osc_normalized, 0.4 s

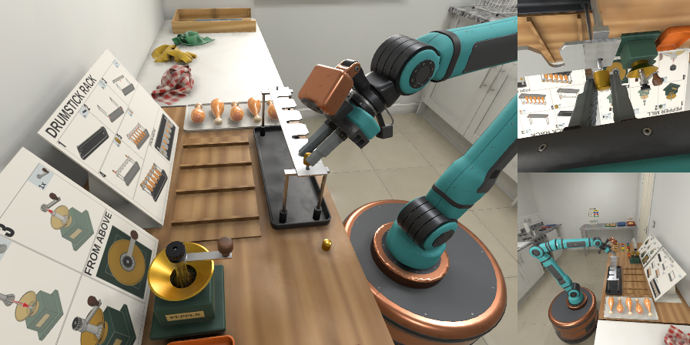R 557 20 1054, 74 3 -68, -5 100 0, 17. Camera 798 410 1394, -25 -71 -65, -95 33 1

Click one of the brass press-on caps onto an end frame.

[0.000, 0.001, -0.044, 0.000, 0.000, 0.000, 1.00]
